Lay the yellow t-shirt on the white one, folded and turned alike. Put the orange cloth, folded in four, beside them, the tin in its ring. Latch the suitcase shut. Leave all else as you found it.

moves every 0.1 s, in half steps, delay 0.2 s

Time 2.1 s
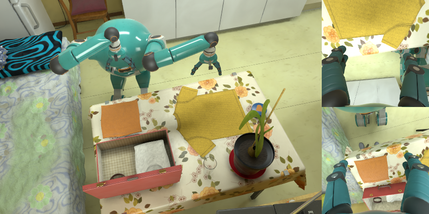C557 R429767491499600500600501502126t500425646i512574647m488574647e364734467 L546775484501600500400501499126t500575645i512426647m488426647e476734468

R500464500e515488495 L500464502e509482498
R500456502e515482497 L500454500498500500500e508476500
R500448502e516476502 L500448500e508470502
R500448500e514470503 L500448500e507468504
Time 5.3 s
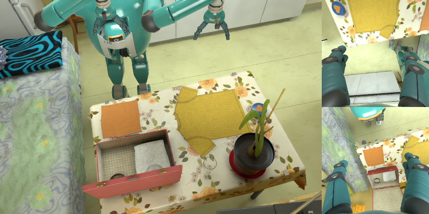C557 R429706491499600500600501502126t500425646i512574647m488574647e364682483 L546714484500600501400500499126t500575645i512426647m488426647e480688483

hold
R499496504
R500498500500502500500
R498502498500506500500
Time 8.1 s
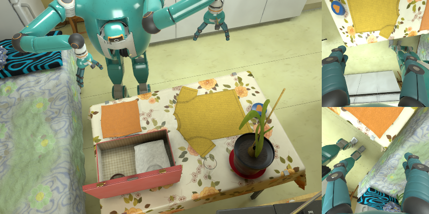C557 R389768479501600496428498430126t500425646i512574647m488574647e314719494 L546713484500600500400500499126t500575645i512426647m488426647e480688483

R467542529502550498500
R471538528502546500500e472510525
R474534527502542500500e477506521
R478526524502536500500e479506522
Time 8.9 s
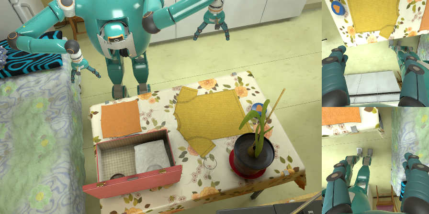C557 R376784491500600499400500490126t500425646i512574647m488574647e303725504 L546713484500600500400500499126t500575645i512426647m488426647e480688483

R497504505500506500500
hold
hold
hold
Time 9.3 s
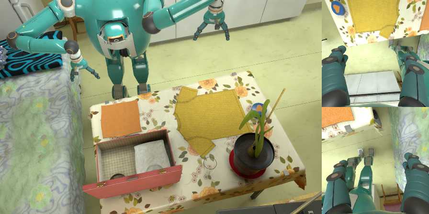C557 R375786493500600500400500498126t500425646i512574647m488574647e302725506 L546713484500600500400500499126t500575645i512426647m488426647e480688483

hold
L502500502500500498500
L503500505501502496500
L505500507501502494500e500512498
L508500510502504492500e503520495
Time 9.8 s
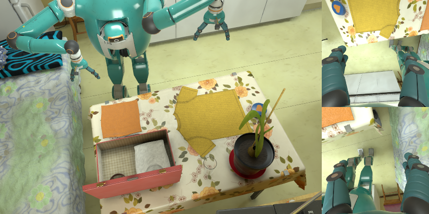C557 R375786493500600500400500498126t500425646i512574647m488574647e302725506 L547713484502600501400502500126t500575645i512426647m488426647e480688482

L510500512502506490500e503524495
L511500515505506487500e504532493
L511496517505508485500e504534493
L510498519508510483500e506542491
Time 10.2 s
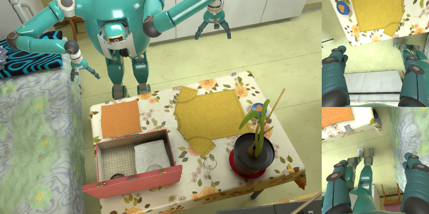C557 R375786493500600500400500498126t500425646i512574647m488574647e302725506 L549713487510599502401510504126t500575645i512426647m488426647e480694481

L510496519508512481500e506546493
L510494521511514478500e505550495
L508492520513516476500e505556495
L504492517516520475500e507564497
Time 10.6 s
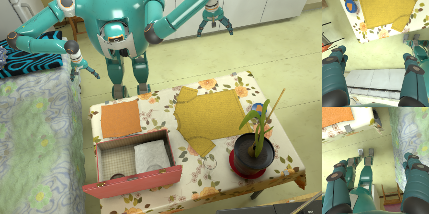C557 R375786493500600500400500498126t500425646i512574647m488574647e302725506 L552712492525597507404524514126t500575645i512426647m488426647e481704480

L503490515518524473500e508568500
L499488512521526470500e507572504
L494490509525530469500e507578506
L487490505529534470500e508580510
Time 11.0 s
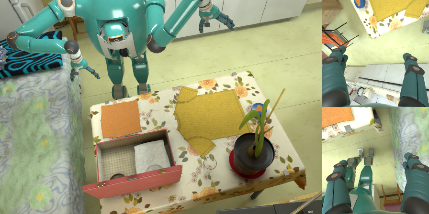C557 R375786493500600500400500498126t500425646i512574647m488574647e302725506 L553710495546588513415540535126t500575645i512426647m488426647e483719480

L482492500534536469500e509582516
L477494495536540467500e507586522
L472498490542542468500e508588530
L465502482546544467500e509588535
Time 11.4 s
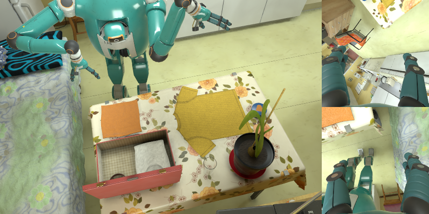C557 R375786493500600500400500498126t500425646i512574647m488574647e302725506 L549708495571569515441545567126t500575645i512426647m488426647e484737483

L464502469545550465500e512584539
L464494449543556462500e524574540
L464478424536560457500e539554537
L458472403530564456500e548540533
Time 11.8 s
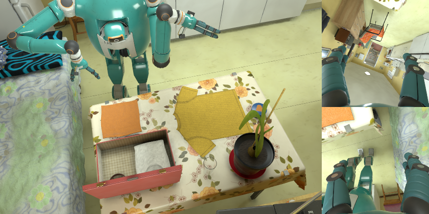C557 R375786493500600500400500498126t500425646i512574647m488574647e302725506 L541706485592539499491525596126t500575645i512426647m488426647e488756492

L450476393528564457500e553526528
L438488390530564459500e556518525
L425508393533564462500e557514527
L414532399536562465500e557512529
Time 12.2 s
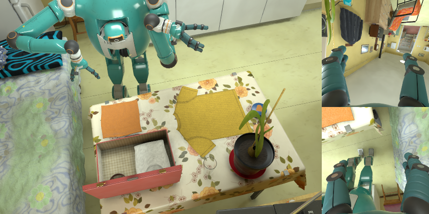C557 R375786493500600500400500498126t500425646i512574647m488574647e302725506 L530702464592515464536501593126t500575645i512426647m488426647e499762498

L405558409542562468500e557508531
L402588423550560470500e556510533
L404612442556558471500e554506535
L408636461559556476500e553504536
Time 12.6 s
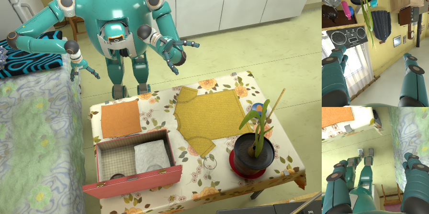C557 R375786493500600500400500498126t500425646i512574647m488574647e302725506 L509715444570512430569461561126t500575645i512426647m488426647e511765505

L414650481560552481500e552500534
L422650501558548488500e545494528
L425638516551542499500e539486517
L425616524545534510500e530476503
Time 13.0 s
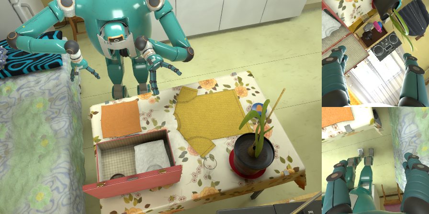C557 R375786493500600500400500498126t500425646i512574647m488574647e302725506 L489748440543538418574433507126t500575645i512426647m488426647e522765512

L426590529538526521500e523468491
L428564529533518528500e517460479
L431550532529510533500e512458474
L437540535529504533500e508456471
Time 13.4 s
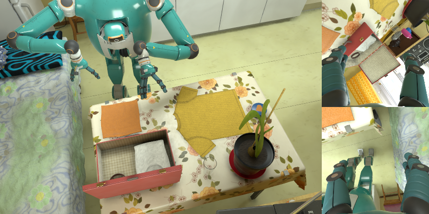C557 R375786493500600500400500498126t500425646i512574647m488574647e302725506 L472770447519565427579446473126t500575645i512426647m488426647e527759511

L446532539530498531500e506454473
L456530543531492527500e506454475
L465526546534488524500e505456477
L473524547532486521500e504458480
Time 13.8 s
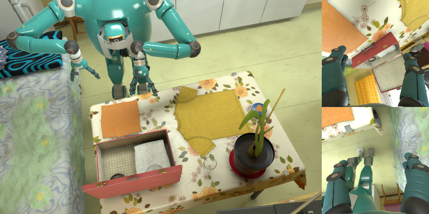C557 R375786493500600500400500498126t500425646i512574647m488574647e302725506 L459779457504582443589471465126t500575645i512426647m488426647e528749505

L481520549531484517500e506460483
L487516550532482513500e503462484
L493514550530480511500e503466486
L496512546527480506500e503468488
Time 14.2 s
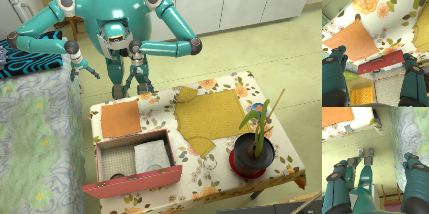C557 R375786493500600500400500498126t500425646i512574647m488574647e302725506 L454784469498594465595491472126t500575645i512426647m488426647e528741501

L499510543525480506500e502470490
L500504539524480503500e504472493
L502504535522482503500e501478494
L501502531518484502500e501478494
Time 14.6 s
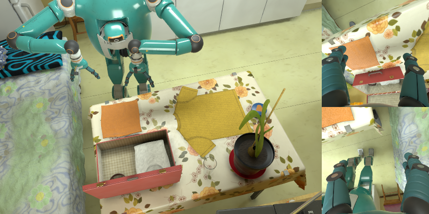C557 R375786493500600500400500498126t500425646i512574647m488574647e302725506 L454786479499599483599499486126t500575645i512426647m488426647e529734499

L502502527516486500500e501482496
L503500521515488499500e500484498
L502500517512490501500e502488498
L501500515508492500500e500494498
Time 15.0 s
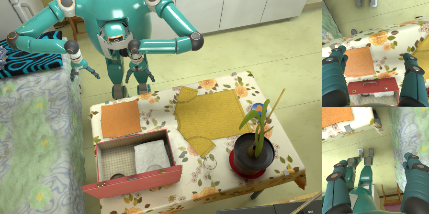C557 R375786493500600500400500498126t500425646i512574647m488574647e302725506 L455786485500600496600500497126t500575645i512426647m488426647e529730498

L500498508504496499500e500494498
L499498504502498500500
hold
hold
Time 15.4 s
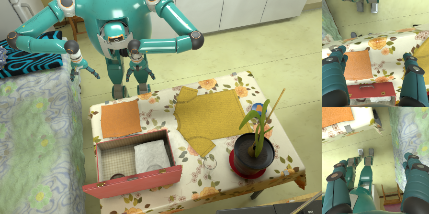C557 R375786493500600500400500498126t500425646i512574647m488574647e302725506 L455786488500600500600500502126t500575645i512426647m488426647e529729498

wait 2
B500502500
B501505501
R500500500 B502508502
B502511502
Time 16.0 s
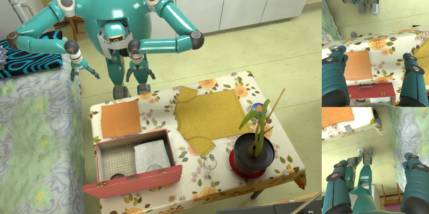C557 R376786493500600500400500498126t500425646i512574647m488574647e303725505 L455786488500600500600500502126t500575645i512426647m488426647e530729498

B502513502
B503515503
B504518504
B504521504
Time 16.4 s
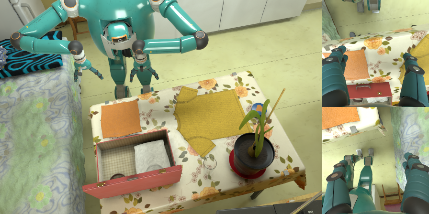C557 R382786491500600500400500497126t500425646i512574647m488574647e309725504 L462786487500600500600500502126t500575645i512426647m488426647e536729498

B504523504
R502500500500502500500 B504525505
B505526505
B505528505
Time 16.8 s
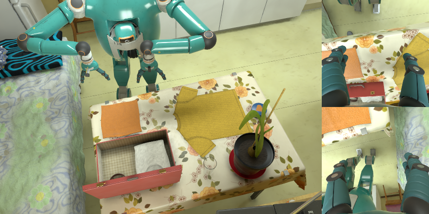C557 R393786489500600500400500496126t500425646i512574647m488574647e320725501 L473786486500600500600500504126t500575645i512426647m488426647e547729497

B506531506
L502500500 B506533507
B506534507
B506535506
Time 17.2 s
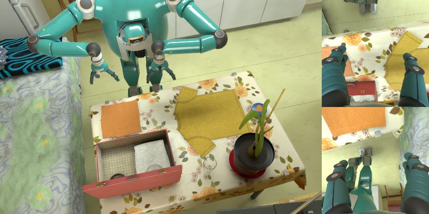C557 R408786486500600500400500495126t500425646i512574647m488574647e334725496 L488786484500600500600500506126t500575645i512426647m488426647e562729498

B507536506
B507536507
B507537508
B507539508
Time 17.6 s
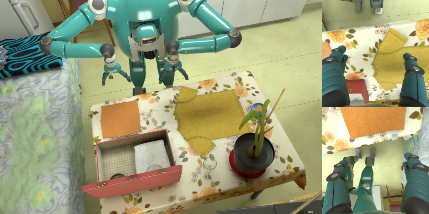C557 R426786483500600500400500493126t500425646i512574647m488574647e352725492 L506786483500600500600500508126t500575645i512426647m488426647e580729498

B507539507
B507539507
B507539508
B507539508
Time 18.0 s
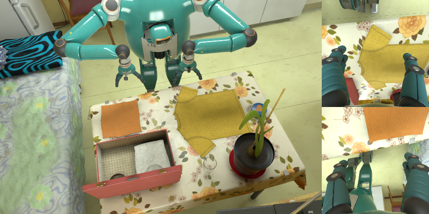C557 R445786481500600500400500490126t500425646i512574647m488574647e371725488 L525786482500600500599500510126t500575645i512426647m488426647e599729499

B507539507
B507538507
B507537507
B507537507
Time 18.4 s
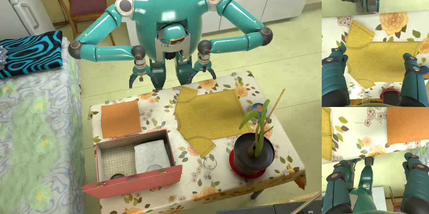C557 R464786478500600500401500488126t500425646i512574647m488574647e390725484 L544786482500600500599500512126t500575645i512426647m488426647e617729500

B507536507
B506534507
B506532507
B506531506
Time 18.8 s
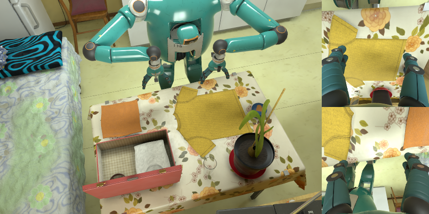C557 R482786477500600500401500486126t500425646i512574647m488574647e408725480 L562786482500600500599500515126t500575645i512426647m488426647e635729502

B505530505
B505528505
B505526505
B504523505
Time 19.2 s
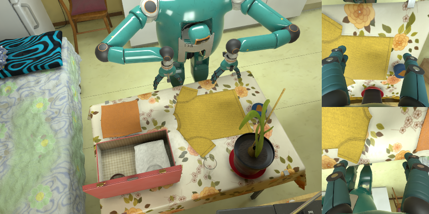C557 R497786476500600500401500484126t500425646i512574647m488574647e423725478 L577786482500600500599500516126t500575645i512426647m488426647e649729503

B504521504
B504519504
B503517503
B502514503
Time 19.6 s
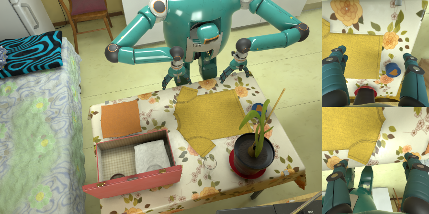C557 R508786475500600500401500483126t500425646i512574647m488574647e434725476 L588786483500600500598500518126t500575645i512426647m488426647e660729505

B502511502
B502509502
B501506501
B501503501
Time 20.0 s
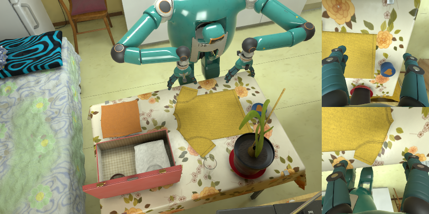C557 R514786475500600500402500482126t500425646i512574647m488574647e440725475 L594786483500600500598500518126t500575645i512426647m488426647e665729506

hold
hold
hold
hold
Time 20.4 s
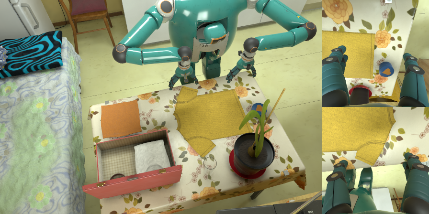C557 R515786474500600500402500482126t500425646i512574647m488574647e440725475 L594786483500600500598500518126t500575645i512426647m488426647e666729506

E499501
E492514
E477540
E463565
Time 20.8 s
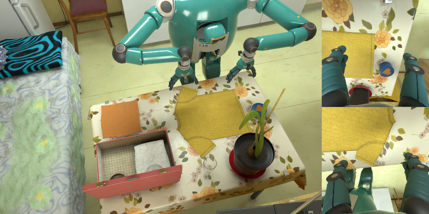C557 R515786475500600500402500482126t500425646i512574647m488574647e440725475 L595786483500600500598500518126t500575645i512426647m488426647e666729506

E457575
E465561
hold
hold
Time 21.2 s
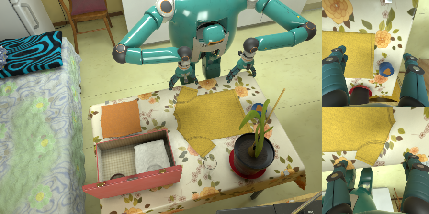C557 R515786475500600500402500482126t500425646i512574647m488574647e440725475 L595786483500600500598500518126t500575645i512426647m488426647e666729506

hold
hold
hold
hold
hold
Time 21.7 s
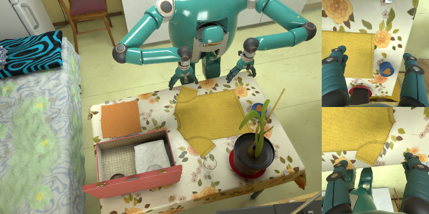C557 R515786475500600500402500482126t500425646i512574647m488574647e440725475 L595786483500600500598500518126t500575645i512426647m488426647e666729506

R501504504t500508500i500492500m500492500 L498504500t500492500i500508500m500508500
R501510506t500512500i500488500m500488500 L496510499t500488500i500512500m500512500
R502514509t500511500i500489500m500489500 L494514501t500489500i500511500m500511500
R502514511t500509499i500490499m500490499 L494514501t500491499i500511499m500511499
R502516513t500507500i500489500m500489500 L494516501t500493500i500511500m500511500
R502518513t500506500i500489500m500489500 L494518501t500494500i500511500m500511500
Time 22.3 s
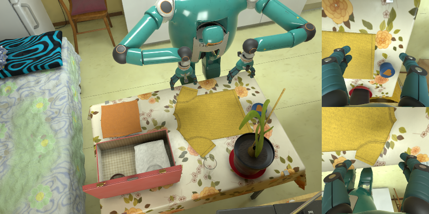C557 R515788476500600500402500482107t500437646i512562647m488562647e441727475 L593788483500600500598500518108t500563646i512438647m488438647e665731505

R504518513t500506500i500488500m500488500 L492518500t500494500i500512500m500512500
R504520513t500507500i500489500m500489500 L492520499t500493500i500512500m500512500
R503522515t500507500i500489500m500489500 L492522499t500493500i500512500m500512500
R503522517t500508500i500488500m500488500 L492520500t500492500i500512500m500512500
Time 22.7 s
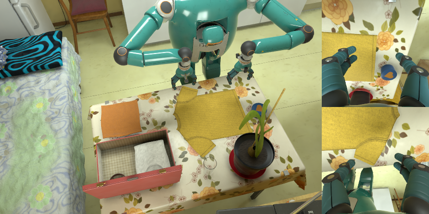C557 R516792479500600500402500482086t500445646i512548647m488548647e442730475 L592792483500600500598500518086t500555646i512452647m488452647e664734505

R503520515t500508500i500488500m500488500 L492520500t500491500i500512500m500512500
R503520515t500509500i500494500m500494500 L492522500t500491500i500505500m500505500
R503522515t500509500i500495500m500495500 L492524500t500491500i500505500m500505500
R503522517500498500500t500510500i500496500m500496500 L490522500t500489500i500503500m500503500
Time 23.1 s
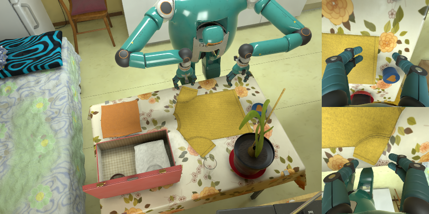C557 R516797482500600500402500482063t500454646i512535647m488535647e443734476 L590797483500600500598500518063t500546646i512466647m488466647e662737504

R503522517i500499500m500499500 L490520500t500496500i500501500m500501500
R503522515t500507499i500492499m500492499 L492520500t500492499i500508499m500508499
R503522515t500503500i500499500m500499500 L492522500t500497500i500502500m500502500
R503520515t500506499i500495499m500495499 L492520500t500493499i500505499m500505499
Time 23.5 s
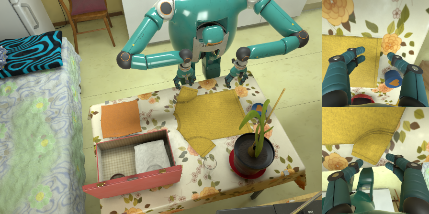C557 R517802486500600500402500481050t500464646i512531647m488531647e444739477 L588802483500600500598500518051t500536646i512469647m488469647e660740504

R504518513t500502500i500502500m500502500 L492518500t500498500i500498500m500498500
R504518513 L494518499
R502516511 L494518499
R502514511 L494514501
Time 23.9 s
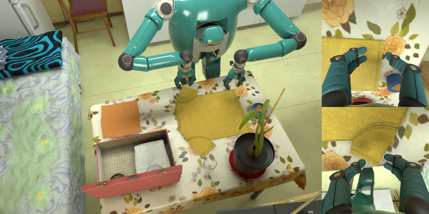C557 R518806489500600500402500481042t500469645i512528646m488528646e445743477 L586806483500600500598500519041t500531645i512472646m488472646e658743503

R502514511 L494512501
R500512508 L496512499
L498506500
hold
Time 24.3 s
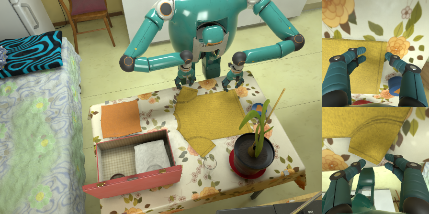C557 R518809491500600500402500481044t500469645i512530646m488530646e445745478 L585809483500600500598500519043t500531645i512471646m488471646e657745503

R500500500
hold
R500502500500502500500 L500502500
R504506499500512500500 L498506500
R507510497500522500500 L498510502
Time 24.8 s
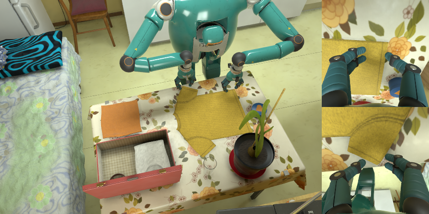C557 R518810491500600500401500483044t500469645i512530646m488530646e445745478 L585810483500600500598500519043t500531645i512470646m488471646e657745503

R507512497500528500500 L498512500
R507512497500528500500 L498512500
R507512497500528500500 L498512500
R507512497500528500500 L500512500
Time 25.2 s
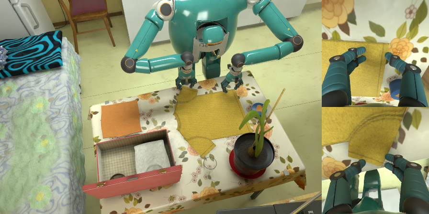C557 R520812491500600500400500501044t500469645i512530646m488530646e446749479 L584812483500600500598500519043t500531645i512470646m488470646e656746503

R507512495500528500500 L500512500
R507512497500526500500 L498512500
R504510499500516500500 L498512500
R500508498498506500500 L500508500
